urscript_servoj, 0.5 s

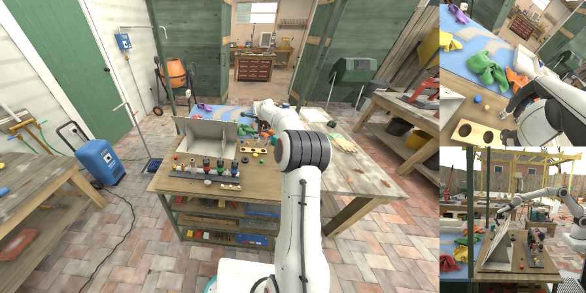R joints -2 37 70 -26 43 12, 847 10 141, 1 -1 -100, 98 -21 1, 37, tips 22 37 177, 34 95 178, 9 96 178, -14 57 93, -31 55 84. Torso joints 455. Base. Head 6 40. Camera 27 166 712, 76 9 -64, 11 -99 0
servoj([-0.0286, 0.6411, 1.2291, -0.4464, 0.7441, 0.2060])
rq_move(185)
set_thumb([0.022, 0.037, 0.177])
set_index([0.034, 0.095, 0.178])
set_middle([0.009, 0.096, 0.178])
set_ring([-0.014, 0.057, 0.093])
set_little([-0.031, 0.055, 0.084])
set_torso([0.455])
set_base([0.000, 0.000, 0.0000])
set_head([0.1125, 0.6923])

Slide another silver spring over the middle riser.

servoj([0.0088, 0.8585, 0.9390, -0.4145, 0.7915, 0.1277])
rq_move(186)
set_index([0.034, 0.096, 0.178])
set_little([-0.031, 0.056, 0.084])
set_base([0.000, 0.000, 0.0001])
